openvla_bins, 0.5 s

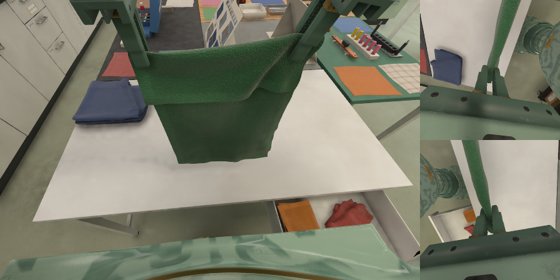R 138 -144 266, -18 45 88, -7 -90 44, 10. L -104 -130 256, -1 44 90, 7 90 -44, 11. Base. Head -5 56. Camera 1412, 0 -56 -83

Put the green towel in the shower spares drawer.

128 128 128 128 128 128 14 128 128 128 128 128 128 17 137 128 128 128 128
